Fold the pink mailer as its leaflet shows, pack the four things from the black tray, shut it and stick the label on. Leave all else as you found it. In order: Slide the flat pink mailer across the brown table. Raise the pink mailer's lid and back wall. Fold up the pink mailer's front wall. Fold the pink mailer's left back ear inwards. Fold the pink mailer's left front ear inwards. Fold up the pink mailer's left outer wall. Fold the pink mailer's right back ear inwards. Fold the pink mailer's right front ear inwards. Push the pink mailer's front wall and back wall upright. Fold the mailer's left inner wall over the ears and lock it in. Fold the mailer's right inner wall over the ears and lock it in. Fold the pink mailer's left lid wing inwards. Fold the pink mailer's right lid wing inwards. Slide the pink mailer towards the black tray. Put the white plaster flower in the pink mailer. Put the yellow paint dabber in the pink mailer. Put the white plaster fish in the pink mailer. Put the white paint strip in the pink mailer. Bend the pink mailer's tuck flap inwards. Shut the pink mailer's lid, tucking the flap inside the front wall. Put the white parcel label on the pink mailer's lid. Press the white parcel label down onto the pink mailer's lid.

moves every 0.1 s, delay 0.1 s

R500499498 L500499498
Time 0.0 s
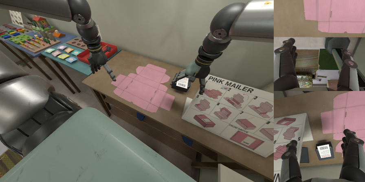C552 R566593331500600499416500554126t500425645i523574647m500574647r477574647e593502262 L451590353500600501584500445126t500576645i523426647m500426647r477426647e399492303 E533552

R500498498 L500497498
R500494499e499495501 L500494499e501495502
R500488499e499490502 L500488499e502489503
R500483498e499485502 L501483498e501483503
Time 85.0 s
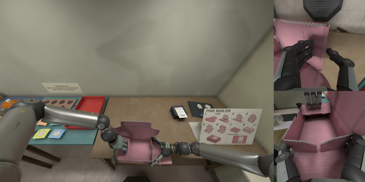C541 R523690302408538507507499600126t500411636i523585639m500583641r477579644e625601262 L472681304517599500402517502037t500527644i523473646m500473646r477473646e393573303 E500541

Rt500506503i500495502 L501506499500500509500
Rt500503502i500496502m500498501r500500501 L502506499500500509500
Rr500499500 L501507499500500508500
Rt500501500i500499500r500499500 L501509498500499507500t500497500i500502500m500502500r500502500
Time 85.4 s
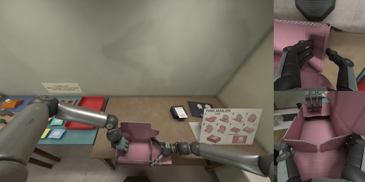C541 R523690302408538507507499600126t500412637i523584641m500581642r477579644e625601262 L472683304503600501400503503033t500525644i523474646m500474646r477474646e406574309 E500541

Rt500501500i500500501 L501512498499499507500
Ri500501500r500501500 L501514498499500506500t500497500r500502500
L501515498500500505500t500496499i500501500m500502500r500502500
Rt500501501i500497501r500499501 L501515498500500504500t500495499i500502500
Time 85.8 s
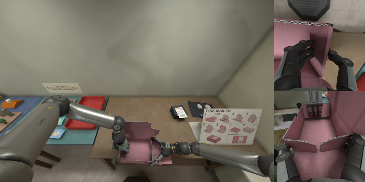C541 R523690302408538507507499600126t500411636i523586640m500581642r477580643e625601262 L472688304494600501400494503031t500525644i523476646m500476646r477477646e414577312 E500541

L501512497499500503500t500496499i500501500
Ri500498501r500499500 Lt500498500m500499500r500499500
Rt500501501m500500501 Lt500499501i500499501m500499501r500499501
Ri500500501 Lt500500501m500498501
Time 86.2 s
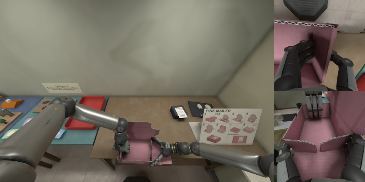C541 R523690302408538507507499600126t500411636i523585640m500582642r477579644e625601261 L472691304491600501400491503030t500524644i523477646m500477646r477477646e417579312 E500541

Li500499500
Ri500499500m500499500 L500502498t500498500
L499502498500499499500t500490497i500504499m500505499r500504499
L498501498500499498500t500486495i500506498m500507498r500506498
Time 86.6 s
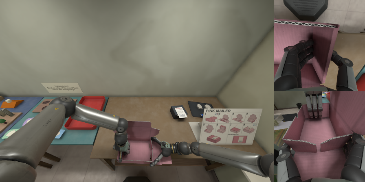C541 R523690302408538507507499600126t500411636i523586640m500582642r477579644e625601261 L472691304491600501400491503032t500525645i523476646m500476647r477476646e417579312 E500541

L497501498499500497500t500485495i500507498m500508498r500507498
Rt500501501 L498500498499500496500i500507498m500507498r500507498
L498499498t500488496i500506499m500507499r500507499
L499499498500500497500t500488496i500506499m500507499r500507499
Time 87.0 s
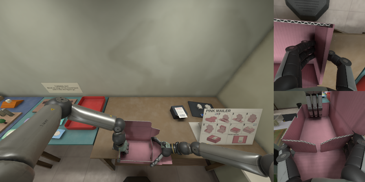C541 R523690302408538506506499600126t500409636i523586639m500583641r477579643e625601261 L471691304495600500400495502018t500517642i523482645m500482645r477482645e413579311 E500541

Rt500502501 L499499498500500496500t500488496i500506499m500506499r500506499
L499499498499500496500t500488495i500506499m500506498r500506498
L499500499499499497500t500487495i500506499m500507498r500507498e492497498
L499499499500500497500t500488495i500506499m500507498r500507498e493497498
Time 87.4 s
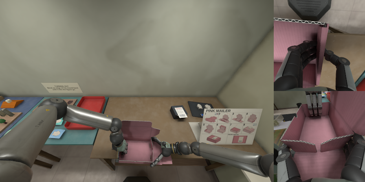C541 R523690302408538506506499600126t500409635i523586639m500583641r477579643e625601262 L469691304499600500400499503008t500512641i523487644m500486645r477486645e409579309 E500541

L499499498500500496500t500488495i500506498m500506498r500507498e492497497
L499499498499500496500t500487495i500507498m500507498r500507498e490498496
L499499499499500497500r500508498
L498499499500499497500t500486494i500508497m500508497
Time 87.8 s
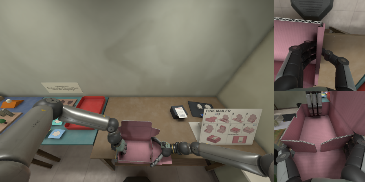C541 R523691302408538506506499600126t500409635i523586639m500583641r477579643e625601262 L469691304503600500400503503005t500510641i523488645m500488645r477488645e405578308 E500541

Lt500485493i500509497m500509497r500510497
L499499499500500499500t500484493i500510497m500510497r500511496
Lt500483492i500510496m500511496
Lt500482491i500511496r500512495
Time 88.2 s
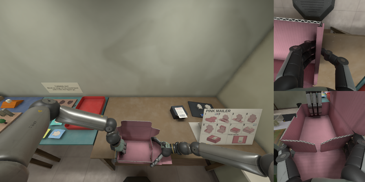C541 R523691302408538506506499600126t500409635i523586639m500583641r477579643e625601262 L469691304505600500400505502004t500510642i523489645m500488646r477488645e403578307 E500541

L500500499t500481490i500512495m500512495r500513495
hold
L500502499
L500504499
hold
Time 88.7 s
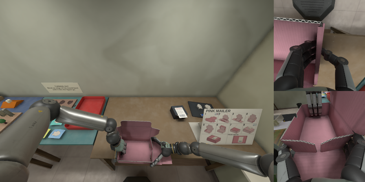C541 R523691302408538506506499600126t500409635i523586639m500583641r477579643e625601262 L469692304505600500400505502004t500510642i523489645m500489646r477489646e403578307 E500541

hold
L499500499
hold
hold
L500500499
L499499499
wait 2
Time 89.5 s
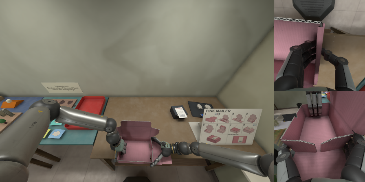C541 R523691302408538506506499600126t500409635i523586639m500583641r477579643e625601262 L469692304505600500400505502004t500510642i523489645m500489646r477489646e403578306 E500541

L500500499
Lt500486494i500509497m500509497r500510496
L500501499t500495498i500503499m500503499r500503499
L500503499t500501500i500499500m500499500r500499500
hold
Li500499500m500499500r500499500
Lt500501500i500499500m500499500r500499500
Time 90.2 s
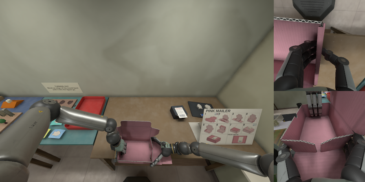C541 R523691302408538506506499600126t500409635i523586639m500583641r477579643e625601262 L469692304505600500400505502007t500512642i523487646m500487646r477487646e403578307 E500541

Lt500503500i500497500m500497500r500497500
Lt500509501i500492500m500491500r500491500
Lt500515501i500487500m500487500r500487500
Lt500513502i500487500m500487500r500487500
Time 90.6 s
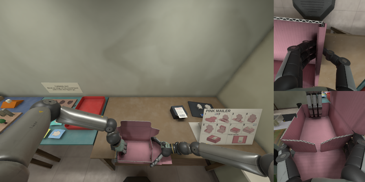C541 R523691302408538506506499600126t500409635i523586639m500583641r477579643e625601262 L469693304505600500400505502018t500517643i523482646m500482646r477481646e403579307 E500541

Lt500507502i500490501m500495501r500494501
Li500493501m500500501
Li500501501
Li500504500m500503500r500502500
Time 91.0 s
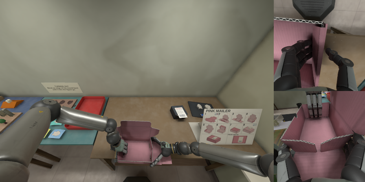C541 R523691302408538506506499600126t500409635i523586639m500583641r477579643e625601262 L469693304505600500400505502036t500526645i523470647m500473647r477472647e403579307 E500541

Li500505500r500502500
Lr500502500
L499501499
Lm500502500
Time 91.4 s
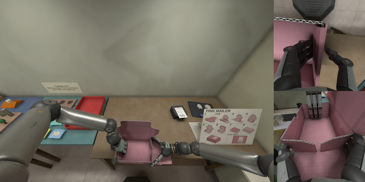C541 R523691302408538506506499600126t500409635i523586639m500583641r477579643e625601262 L469693304505600500400505502034t500526645i523474647m500475647r477474647e403579306 E500541

L499499499
L499495499500500501500
L500492499500500502500
L501489500500500503500m500502499
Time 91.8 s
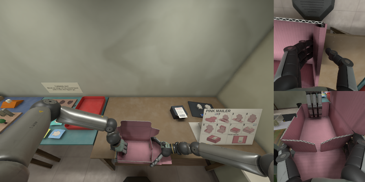C541 R523691302408538506506499600126t500409635i523586639m500583641r477579643e625601262 L469692304504600500400504502034t500526645i523475647m500475647r477474647e403578307 E500541

L500485500500500503500
L500478500500500503500
L499473499
Rt500502502i500500501m500504498r500507496 L497470500
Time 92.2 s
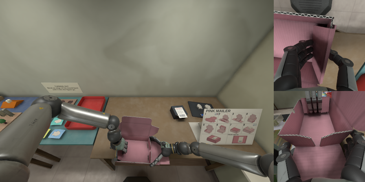C541 R523691302408538507506499600126t500410636i523586639m500582642r477579644e625601262 L469684304500600500400500502035t500527645i523475647m500475647r477474647e405575309 E500541

Ri500500501 L492471499e493478501
Rt500502501i500501500 L491482499e493486499
L494494499t500498499e495496498
Ri500500499
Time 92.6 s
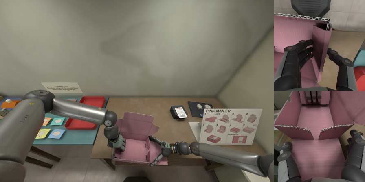C541 R523691302408538506506499600126t500412638i523586640m500586640r477585640e625601262 L466675304500600500400500502035t500527645i523475647m500475646r477475647e402567309 E500541

Lm500501500
hold
L498499499
R499501499 L493498499
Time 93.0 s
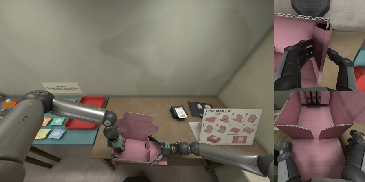C541 R523691302408538506506499600126t500413638i523586639m500586640r477586640e625601262 L466675304500600499400500502035t500527645i523475647m500475647r477475647e401567309 E500541

L490498499i500501500
L491502499
R500500499 L494506499t500498500
R500500499 L497507499
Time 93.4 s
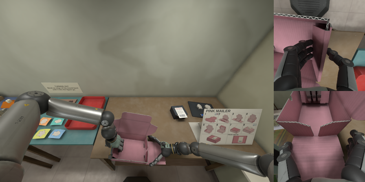C541 R523691302408538506506499600126t500413638i523586639m500586640r477586640e625602262 L463675304500600500400500502035t500527645i523475647m500475647r477475647e399567307 E500541

L499507499t500497499i500502499
L500506499
L500505499
hold
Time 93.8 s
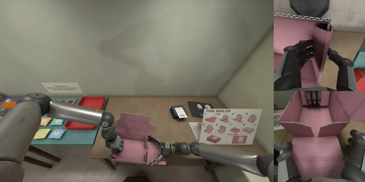C541 R523691302408538506506499600126t500413638i523586639m500586640r477586640e624602262 L462679304500600500400500502034t500526645i523475646m500475647r477475647e399569307 E500541

L499500499i500501500
hold
hold
hold
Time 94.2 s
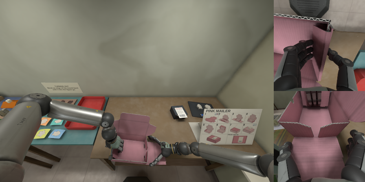C541 R523691302408538506506499600126t500413638i523586639m500586640r477586640e624602262 L462679304500600500400500502033t500526645i523475646m500475647r477475647e399570307 E500541

hold
Lt500499500
L499498499
hold
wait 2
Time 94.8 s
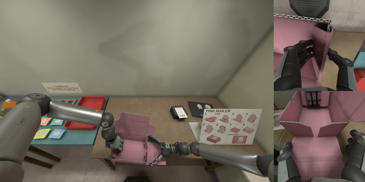C541 R523691302408538506506499600126t500413638i523586639m500586640r477586640e624602262 L462679304500600500400500502034t500526645i523475646m500475647r477475647e398570307 E500541

L500495499
L500489499
L499487499
L499487499
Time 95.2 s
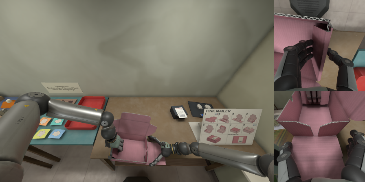C541 R523691302408538506506499600126t500413638i523586639m500586640r477586640e624602262 L462676304500600500400500502034t500526645i523475646m500475647r477475647e398568307 E500541

L499487500
L500488499i500501501
L500493499m500501499
Li500501500
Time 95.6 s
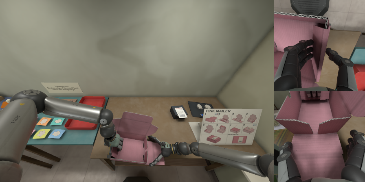C541 R523691302408538506506499600126t500413638i523586639m500586640r477586640e624602262 L462671304500600500400500502034t500526645i523475647m500475647r477475647e397565307 E500541

L499499499i500500499
hold
Rt500498499i500502499m500502498r500502498 L500501499t500499500i500501500m500499500r500502500
Rt500494496i500505496m500506495r500506495 L500509499t500499500i500501500r500506500
Rt500491493i500509494m500509493r500509493 L501518499r500501500e504510501
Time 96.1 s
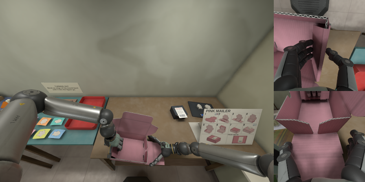C541 R523691302408538506506499600126t500411637i523588638m500588638r477587638e624602262 L462673304500600500400500502035t500527645i523475647m500475646r477475647e397566307 E500541

Rt500489491i500511493m500512493r500512493 L501523499501500499500t500489496i500505498m500505499r500505498e505512500
Rt500489490i500512493m500512493r500511493 L501523499t500478492i500510497m500510498r500509497
Rr500508495 L501521498500500499500t500473488i500514495m500514496r500514495
L501520499t500479491r500513496
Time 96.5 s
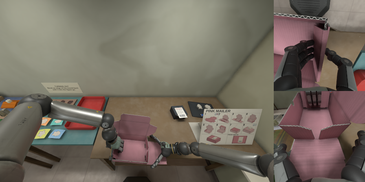C541 R523691302408538506506499600126t500401628i523601630m500601630r477599630e624602262 L463682304501600500400501502022t500518642i523479645m500479645r477479646e399570307 E500541

L500517499500500499500t500482492i500514496m500513496r500514495
L500512499t500483493
L499510499500500499500r500513496
L499509499t500481492
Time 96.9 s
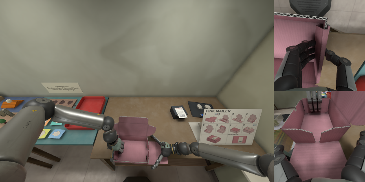C541 R523691302408538506506499600126t500398625i523603629m500603629r477602628e624602262 L463689304503600500400503502016t500516642i523483645m500483645r477483645e399576305 E500541

L499505499501500499500i500511497
hold
hold
R494500499 L500500499t500482492m500509497r500510497
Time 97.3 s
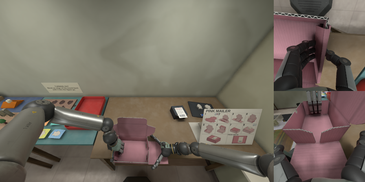C541 R523691302408538506506499600126t500398625i523603629m500603629r477602628e624602262 L463691304504600501400504502016t500516643i523483645m500483645r477483645e399577305 E500541

R487500499 L501500499t500486494i500508497m500507498r500508498
R484499499 L501500499t500489496i500507498m500506499r500507499
R485499499500499500500 L501500499t500491497i500506498m500505499r500506499
R485500499 Lt500492498i500505499m500504499r500505499
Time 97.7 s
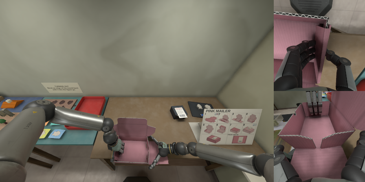C541 R518692302408538506506499600126t500398625i523603629m500603629r477602628e623604262 L464691304504600501400504502017t500517643i523483646m500482645r477482646e399577305 E500541

R486500500 Lt500494498i500504499m500503499r500504499
R491499499 Lt500495499i500503500m500502500r500502500
Lt500497499i500501499m500501500r500501500
Lt500498499i500501499m500501500r500500501
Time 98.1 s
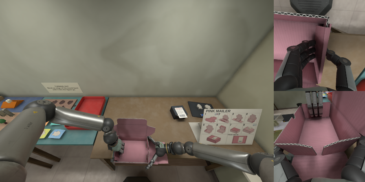C541 R513692302408538506506499600126t500398625i523604628m500603629r477602628e621606264 L464691304504600501400504502019t500519644i523482646m500482646r477482646e399577305 E500541

Ri500498501 Lt500499500i500500499m500499500
Lt500499500r500499500
Ri500498501
Lt500497499i500501500m500501500r500501500
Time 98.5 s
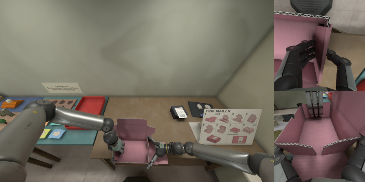C541 R513692302408538506506499600126t500398625i523602629m500603629r477602628e620606264 L464691304504600501400504502022t500520645i523481646m500481646r477481646e399577305 E500541

R498499499 Lt500495499i500502500m500502500r500502500
Li500503500m500503500r500503500
Ri500501499
Ri500502499 Lt500496499i500502500
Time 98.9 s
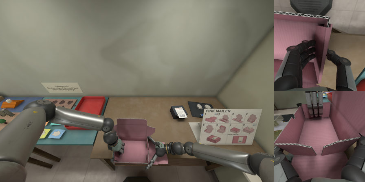C541 R513692302408538506506499600126t500398625i523601630m500603629r477602628e620606264 L464691304504600501400504502020t500520645i523482646m500482646r477482646e399577305 E500541

Ri500502498 Lt500497499i500501500m500500499r500501500
Rt500503503i500499500m500496503r500496503 Lt500499500i500499500m500499500r500499500
Rt500507506i500499501m500491505r500492505
R499499500501500500500t500510509i500501499m500489506r500489507 Lm500499501
Rt500512510m500490506r500488508
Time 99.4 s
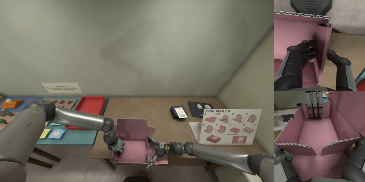C541 R513692302407538506506499600126t500400627i523600630m500598632r477599631e620606264 L464691304504600501400504502022t500520645i523482646m500481646r477481646e399577305 E500541

Rt500502501i500498502m500501499r500499500 Lt500499499
R499499501i500497502m500503498r500502498
R499499501500501500500t500503502i500490506m500498500r500498500
R499499500t500504504m500496502
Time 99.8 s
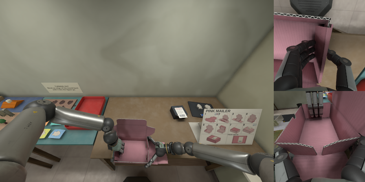C541 R513692302407537506506498600126t500405631i523601630m500593634r477592635e620606264 L464691304504600501400503502023t500521645i523481646m500481647r477481646e399577305 E500541

Rt500505504i500495503 Lt500495499i500501500m500501499r500501500
R499499500t500505504i500499501 Lt500493499i500502500m500502499r500502500
Lt500492498m500502499
R498499500 Lt500494498i500502499
